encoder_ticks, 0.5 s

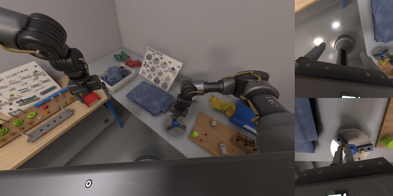R joints 75 33 -107 107 -69 -19 11, 435 -227 96, 0 0 -100, -49 -87 0, 11. L joints 129 32 -127 128 -60 18 -167, 431 238 369, 0 0 -100, 22 -97 0, 110. Torso joints 924. Base. Camera 124 -4 761, 60 -3 -80, -6 -100 0
2903,2423,833,3264,1258,1833,2178,11,3512,2411,608,3499,1371,2247,145,110,924,0,0,2048

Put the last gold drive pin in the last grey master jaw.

2887,2420,830,3244,1272,1823,2160,0,3513,2411,608,3500,1371,2247,145,110,924,0,0,2048
